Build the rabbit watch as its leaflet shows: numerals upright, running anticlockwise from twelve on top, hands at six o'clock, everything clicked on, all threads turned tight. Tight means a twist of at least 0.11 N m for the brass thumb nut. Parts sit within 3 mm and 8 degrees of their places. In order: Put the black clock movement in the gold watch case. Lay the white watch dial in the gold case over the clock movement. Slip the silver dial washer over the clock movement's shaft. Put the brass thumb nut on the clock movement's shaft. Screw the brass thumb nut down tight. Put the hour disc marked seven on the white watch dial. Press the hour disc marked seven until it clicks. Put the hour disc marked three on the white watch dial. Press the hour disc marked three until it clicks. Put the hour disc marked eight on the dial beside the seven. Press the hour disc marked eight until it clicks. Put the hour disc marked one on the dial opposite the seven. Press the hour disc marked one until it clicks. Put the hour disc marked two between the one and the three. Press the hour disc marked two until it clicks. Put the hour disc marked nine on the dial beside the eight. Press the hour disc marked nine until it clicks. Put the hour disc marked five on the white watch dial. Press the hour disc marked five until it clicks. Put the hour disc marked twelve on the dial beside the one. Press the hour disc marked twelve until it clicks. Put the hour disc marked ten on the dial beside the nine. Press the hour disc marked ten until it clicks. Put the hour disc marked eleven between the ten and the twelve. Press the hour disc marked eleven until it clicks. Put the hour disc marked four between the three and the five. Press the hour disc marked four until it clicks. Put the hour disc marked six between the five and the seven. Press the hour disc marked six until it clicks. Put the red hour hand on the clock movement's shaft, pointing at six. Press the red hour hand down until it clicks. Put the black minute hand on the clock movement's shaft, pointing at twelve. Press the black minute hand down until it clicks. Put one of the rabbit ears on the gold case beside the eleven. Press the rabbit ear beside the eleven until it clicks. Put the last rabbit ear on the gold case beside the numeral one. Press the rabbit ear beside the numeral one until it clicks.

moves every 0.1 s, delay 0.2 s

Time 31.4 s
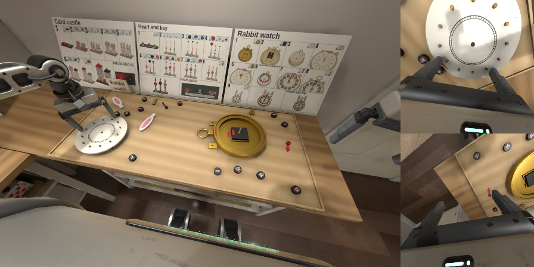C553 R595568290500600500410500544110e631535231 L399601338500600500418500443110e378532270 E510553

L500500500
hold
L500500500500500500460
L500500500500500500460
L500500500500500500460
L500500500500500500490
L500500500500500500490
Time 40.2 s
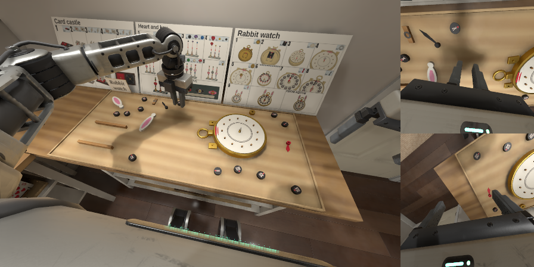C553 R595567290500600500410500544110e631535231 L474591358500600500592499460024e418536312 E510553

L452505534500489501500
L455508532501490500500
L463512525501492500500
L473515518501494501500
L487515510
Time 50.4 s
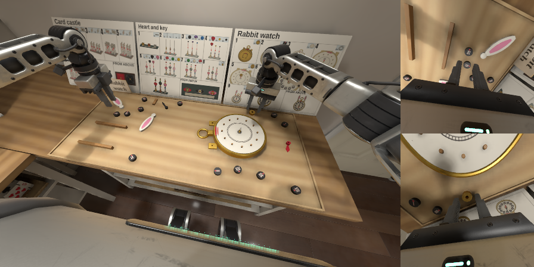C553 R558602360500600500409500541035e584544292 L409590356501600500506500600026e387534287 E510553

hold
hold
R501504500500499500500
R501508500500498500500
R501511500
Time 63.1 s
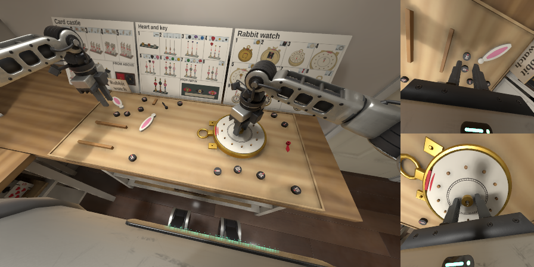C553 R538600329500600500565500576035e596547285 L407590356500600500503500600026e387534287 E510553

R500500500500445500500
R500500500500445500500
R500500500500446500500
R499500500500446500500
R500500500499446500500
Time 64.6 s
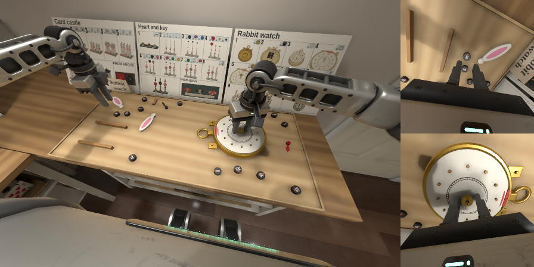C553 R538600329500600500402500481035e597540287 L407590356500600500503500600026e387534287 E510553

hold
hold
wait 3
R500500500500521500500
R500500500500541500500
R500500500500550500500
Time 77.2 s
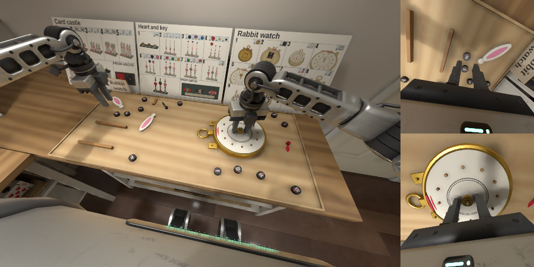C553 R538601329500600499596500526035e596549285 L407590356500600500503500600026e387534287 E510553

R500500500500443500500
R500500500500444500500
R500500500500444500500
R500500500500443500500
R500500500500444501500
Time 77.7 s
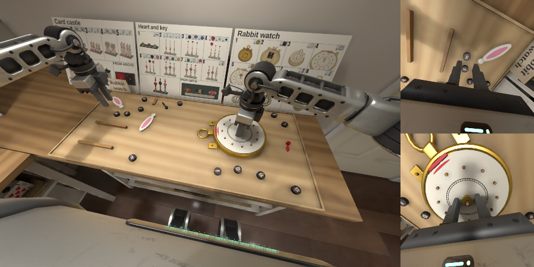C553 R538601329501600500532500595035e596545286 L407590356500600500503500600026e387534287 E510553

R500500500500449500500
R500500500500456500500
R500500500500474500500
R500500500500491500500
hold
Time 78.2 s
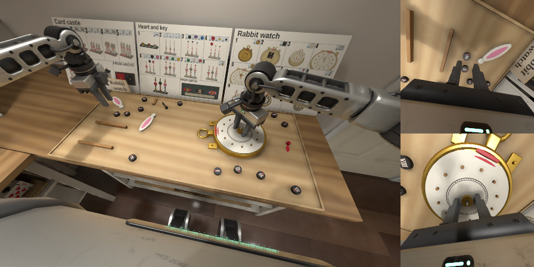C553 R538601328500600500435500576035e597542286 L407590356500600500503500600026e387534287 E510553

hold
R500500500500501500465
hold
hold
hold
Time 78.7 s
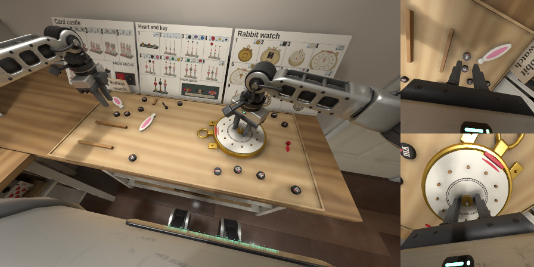C553 R538601329500600500433500574035e597542286 L407590356500600500503500600026e387534287 E510553

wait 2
R500500500500519500500
R500500500500539500500
R500500500500548500500
R500500500500550500500
R500500500500551500500
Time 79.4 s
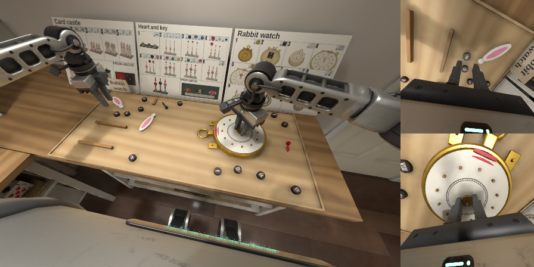C553 R538601328501600501466500594024e596544286 L407590356500600500503500600026e387534287 E510553

R500500500500552501500
R500500500500552501500
R500500500500551500500
R500500500500551500500
R500500500500552500500
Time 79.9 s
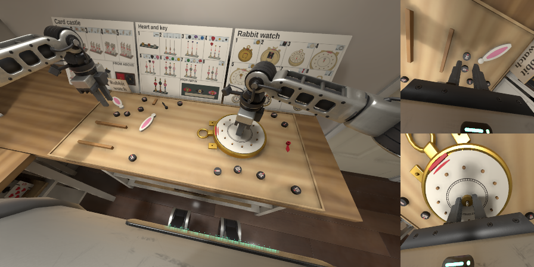C553 R538601329500600500551500586024e596546286 L407590356500600500503500600026e387534287 E510553

R500500500500552500500
R500500500500552500500
R500500500500551500500
R500500500500551500500
R500500500500552500500
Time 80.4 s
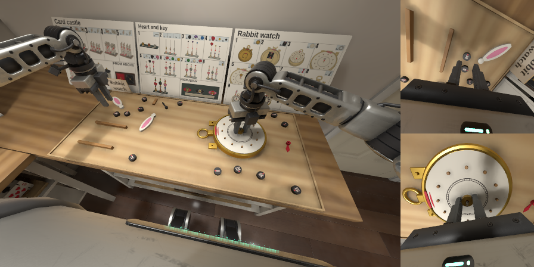C553 R538601329500600499600500505024e595550285 L407590356500600500503500600026e387534287 E510553

R500500500500551500500
R499500500500546500500
R500500500501539500500
R500500500500524500500
R500500500500509500500
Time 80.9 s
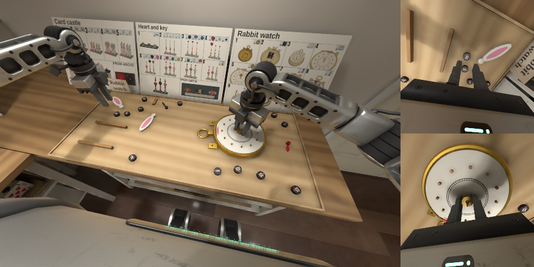C553 R538601329500600500558500418024e594554284 L407590356500600500503500600026e387534287 E510553

hold
hold
R500500500500501500511
hold
hold
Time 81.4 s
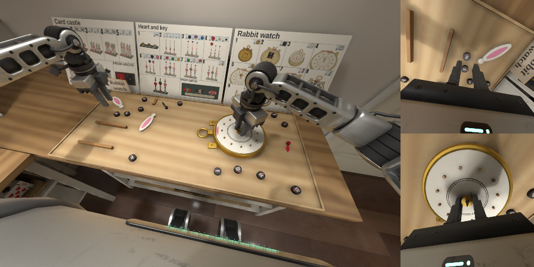C553 R538601328500600500546500411026e594555284 L407590356500600500503500600026e387534287 E510553

hold
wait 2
R500485500
R501471498500499500500e504482505
R509474487500494500500e515480498
R518485474500487500500e525488486
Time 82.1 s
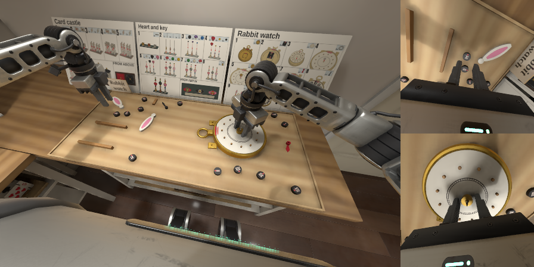C553 R538598328500600500545500411035e594554284 L407590356500600500503500600026e387534287 E510553

R526492462500482500500
R530496455500480500500
R531499453499479500500 L500500500
R531501453499478500500
R531504453499478500500
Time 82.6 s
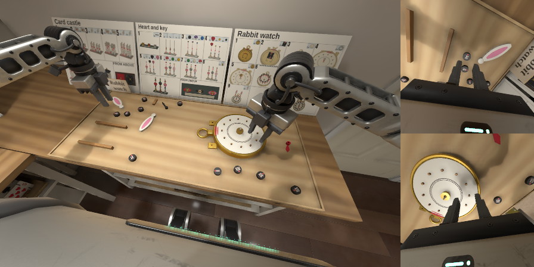C553 R551590310500600501569501427035e613547270 L407590356500600500503500600026e387534287 E510553

R531506453499478500500
R530509455499479500500
R528512459500481500500
R524516471500485499500
R517519485500489499500
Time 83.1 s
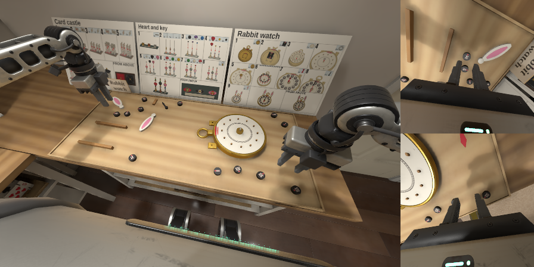C553 R568593285499600500592501461035e628541241 L407590356500600500503500600026e387534287 E510553

R509517493
R502512496
R500506498
R499503500
hold
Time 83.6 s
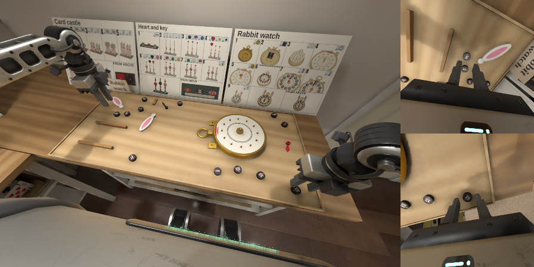C553 R574601279500600500596500473035e630540233 L407590356500600500503500600026e387534287 E510553

R500500499
R500500497
R498500495
hold
hold
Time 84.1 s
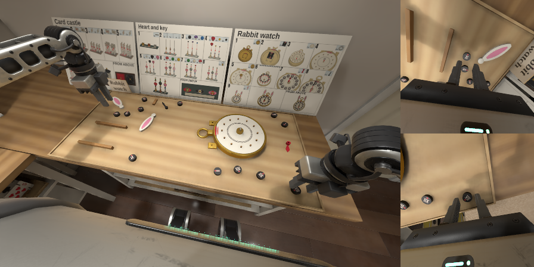C553 R574602278500600500596500473035e630540233 L407590356500600500503500600026e387534287 E510553

hold
R500504499
R499509497
R499512498
R499512499
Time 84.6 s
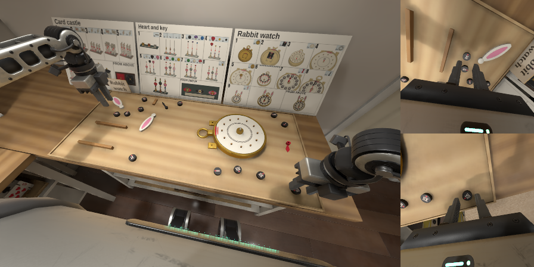C553 R573602277500600500596500473035e630540233 L407590356500600500503500600026e387534287 E510553

R500508500
hold
hold
hold
R500500500500500500465
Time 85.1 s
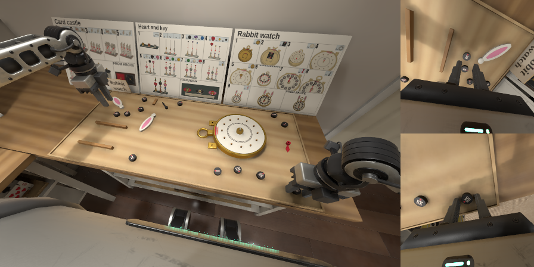C553 R573607276500600500596500473035e629542233 L407590356500600500503500600026e387534287 E510553

hold
hold
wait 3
R501495502
R501489505500498500500
R497481509500488500500
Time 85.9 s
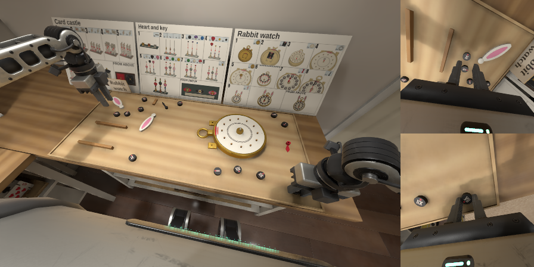C553 R573607276500600500596500473024e629542233 L407590356500600500503500600026e387534287 E510553

R493475514499477500500
R491478522499467500500
R490484530500459500500
R490489533500455500500
R490491533500455500500
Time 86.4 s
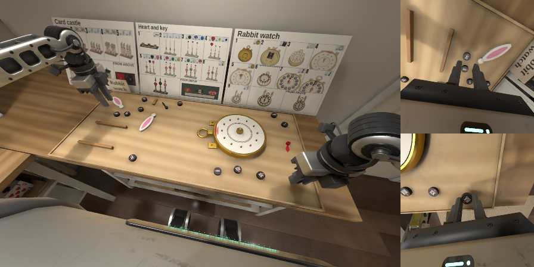C553 R571597283500600500600500505024e628542240 L407590356500600500503500600026e387534287 E510553

R489493533500455500500
R489495533500455500500
R490497533501455501500
R490497533501455501500e486497526
R489498533501455500500e484496527
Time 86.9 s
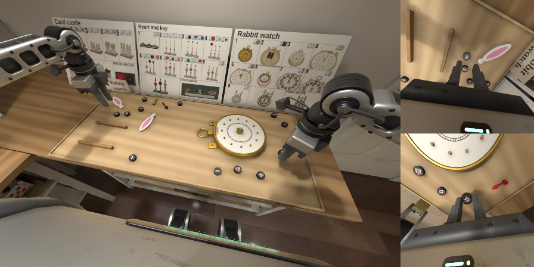C553 R564592303500600499554500584024e620545261 L407590356500600500503500600026e387534287 E510553

R489499533500454500500e483497526
R490500533500454500500
R490501533501455500500
R490502532501456500500
R490504530500458500500
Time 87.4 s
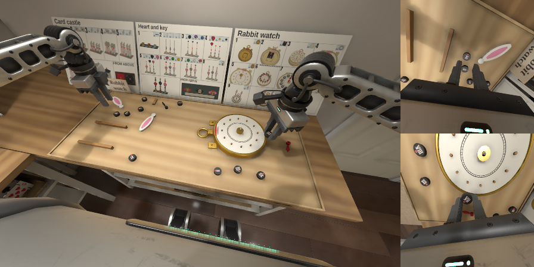C553 R558591321500600499471501596024e610543275 L407590356500600500503500600026e387534287 E510553

R492507526501465500500
R494509520501473500500
R497510511500484500500
R499509503
R500507500
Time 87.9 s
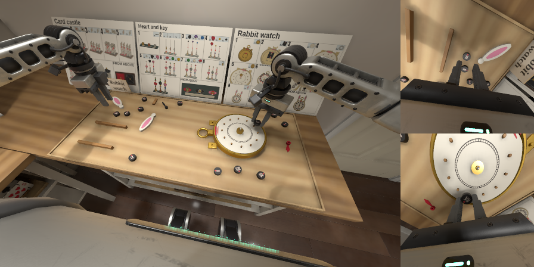C553 R554594335500600500421500561024e603543282 L407590356500600500503500600026e387534287 E510553

hold
R500501500
hold
hold
hold
hold
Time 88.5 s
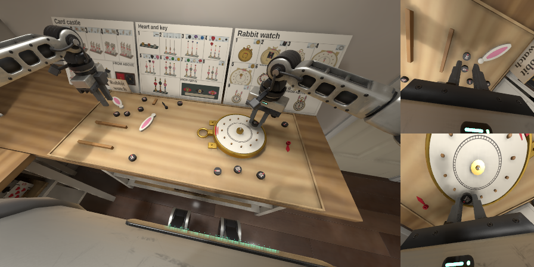C553 R553597336500600500418500557024e602544282 L407590356500600500503500600026e387534287 E510553

R501503501
R501507502501500500500
R500509502
R500508501
R500505500
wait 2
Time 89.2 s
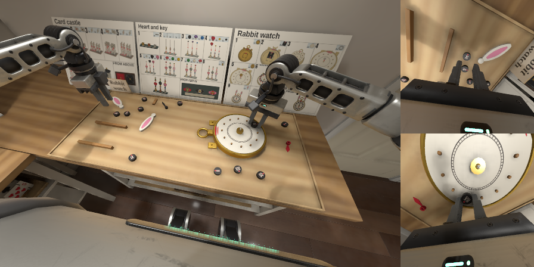C553 R554600336500600501418500557024e602545282 L407590356500600500503500600026e387534287 E510553

R500502501
hold
R499501500
hold
R499501499
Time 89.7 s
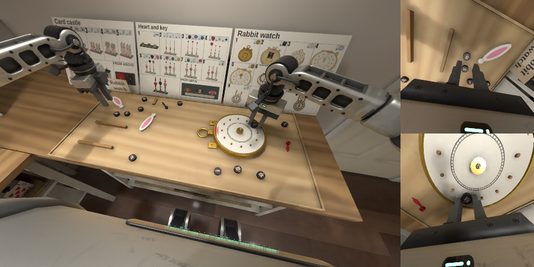C553 R554600336500600500418500557024e601545282 L407590356500600500503500600026e387534287 E510553

R500501498500500501500
R501501499
hold
hold
R500501500
hold
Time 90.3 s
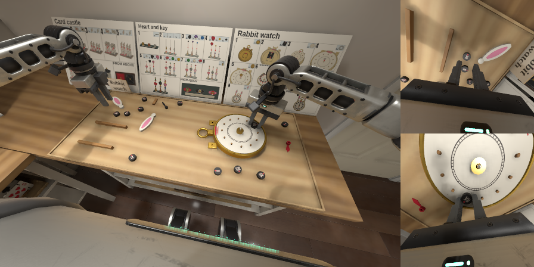C553 R554600336499600501418499557024e602545282 L407590356500600500503500600026e387534287 E510553

hold
R500501500500500500511
hold
R500499500
R500497500
R500493500
R501490499
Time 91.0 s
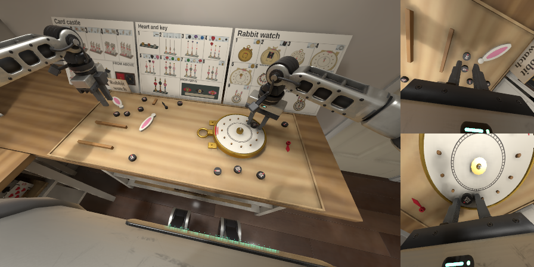C553 R554601336499600500418499557035e602545282 L407590356500600500503500600026e387534287 E510553

R506493493
R511499487
R509504489499500499500
R503506496
R500505500
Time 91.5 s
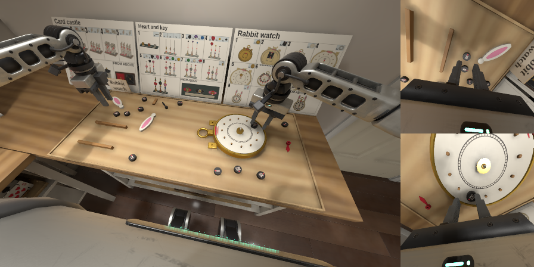C553 R557598333500600501418499557035e606544279 L407590356500600500503500600026e387534287 E510553

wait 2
R500506500
R500507500
R500510500
R500512499
R500512499
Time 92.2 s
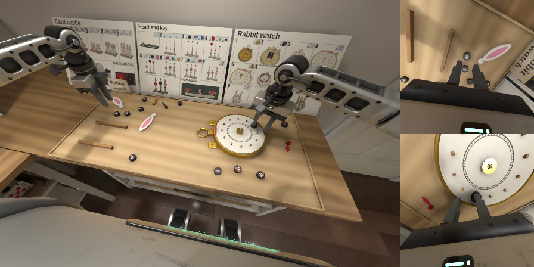C553 R557598333500600501418500557034e606544279 L407590356500600500503500600026e387534287 E510553

hold
hold
R500503499
R501493500
R506481505499498500500
R513472513500497500500
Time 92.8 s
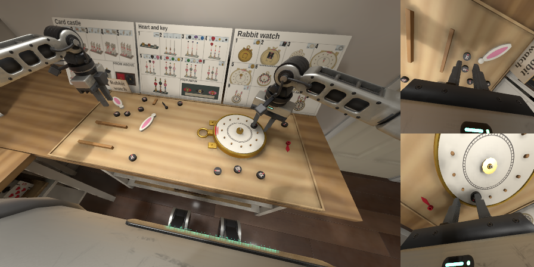C553 R557598332500600500418500557035e606544279 L407590356500600500503500600026e387534287 E510553

R524475523500495500500
R533482531500492500500
R537489535500491500500
R537496535500491499500
R532507530500493499500
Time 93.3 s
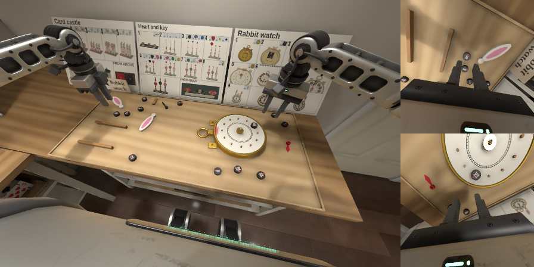C553 R567587342499600500414500550035e605538281 L407590356500600500503500600026e387534287 E510553

R525518523501494500500
R514526513
R505529504
R500525500
R499518500500500499500
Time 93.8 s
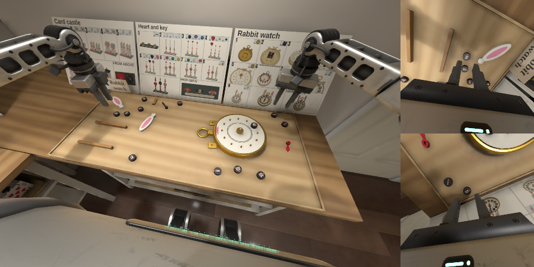C553 R582594356499600500408499540035e599539286 L407590356500600500503500600026e387534287 E510553

R500511500
R500505500
hold
R500501500
hold
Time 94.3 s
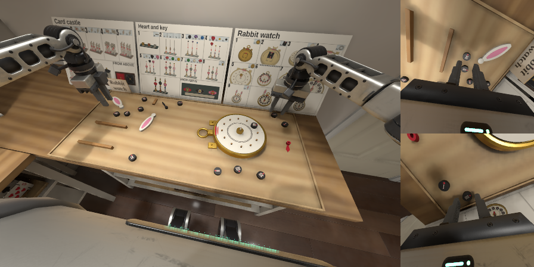C553 R582601356500600500408500540035e598542286 L407590356500600500503500600026e387534287 E510553

hold
hold
R500504500
R501508500
R501511500
R500511500
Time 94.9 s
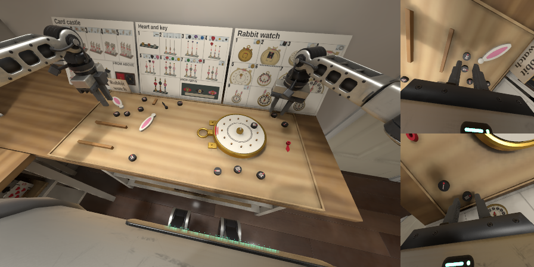C553 R582602356500600500408500540035e598542286 L407590356500600500503500600026e387534287 E510553

R499508500
hold
hold
hold
R500500500500500500465
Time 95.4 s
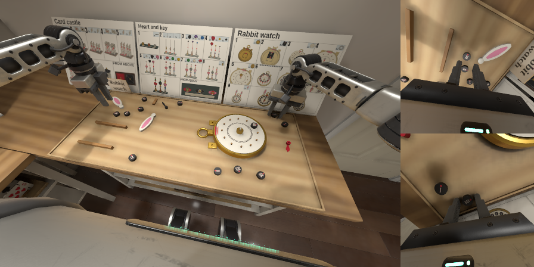C553 R582607356500600500408500540035e597544286 L407590356500600500503500600026e387534287 E510553

hold
hold
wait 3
R500483500
R500466500
R500456500
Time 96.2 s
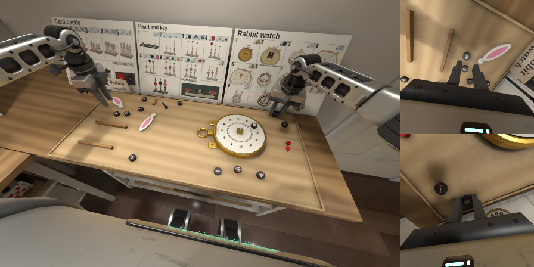C553 R582607356500600500408500540024e597544286 L407590356500600500503500600026e387534287 E510553

R499457499500503500500
R491465492500518500500
R483476483499534500500
R478487478499544500500
R476494476500548501500
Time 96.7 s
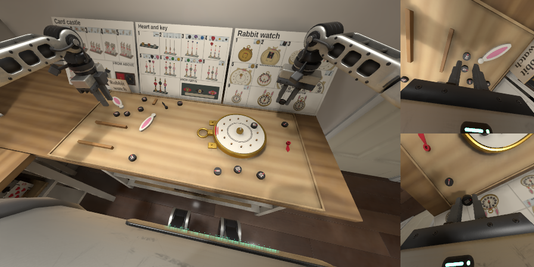C553 R579585353501600500417500556024e602535284 L407590356500600500503500600026e387534287 E510553

R475498476500550501500
R475499476500550500500
R474501476499550500500
R475502476500551501500
R476502477500551501500
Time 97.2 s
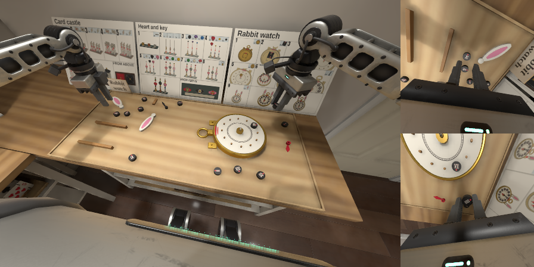C553 R566582340501600500494500600024e606537280 L407590356500600500503500600026e387534287 E510553

R476503476499550500500
R475504476499550500500
R474505476500550500500
R475506477500550500500
R475507477500550500500e496502503
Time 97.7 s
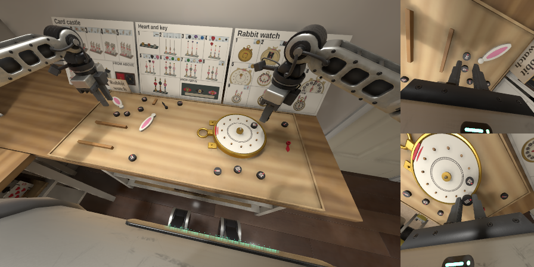C553 R554583328500600500572500569024e606541280 L407590356500600500503500600026e387534287 E510553

R476510477500550500500e496502503
R477513478500547500500
R481519481500539501500
R486522486500529501500
R492519493500515500500
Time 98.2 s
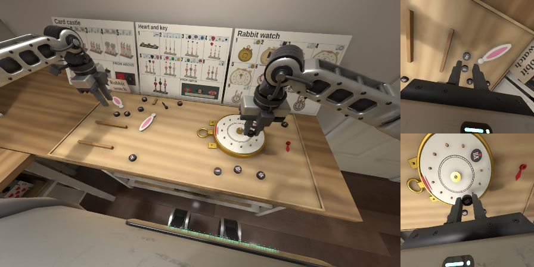C553 R540588315501600500599500484024e603545281 L407590356500600500503500600026e387534287 E510553

R498513498
R500507500500501500500
hold
R500501501
hold
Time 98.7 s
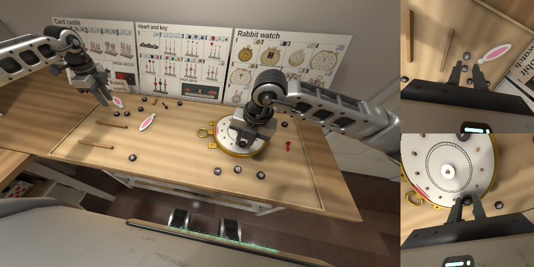C553 R537597311500600500591500458024e601550280 L407590356500600500503500600026e387534287 E510553

hold
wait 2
R501503500
R501507501499499500500
R501509501
R500508500
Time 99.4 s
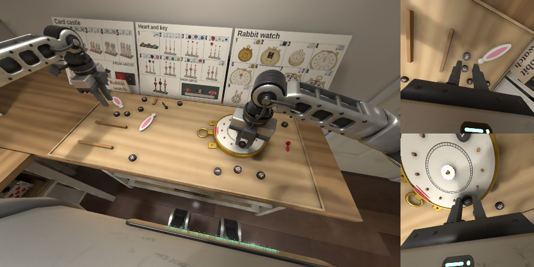C553 R537598312500600500591500458024e601551280 L407590356500600500503500600026e387534287 E510553

R500505500
hold
hold
R500502500500500500511
hold
hold
